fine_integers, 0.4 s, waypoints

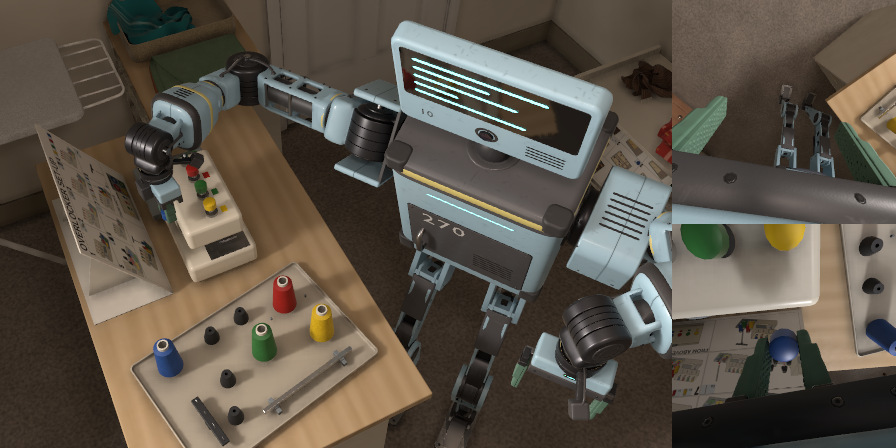R 313 -603 245, 2 0 -100, 44 90 1, 27. L 388 254 406, 1 -1 -100, 7 -100 1, 110. Base. Camera 961 176 1430, -54 -30 -79, -50 87 1
31330,-60298,24537,6994,30442,34,2698,38836,25442,40585,31273,1078,72,11000,0,0,0

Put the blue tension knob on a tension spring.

19121,-66942,28181,5548,30851,15,1938,38824,25438,40626,31280,1079,87,11000,-1,0,1
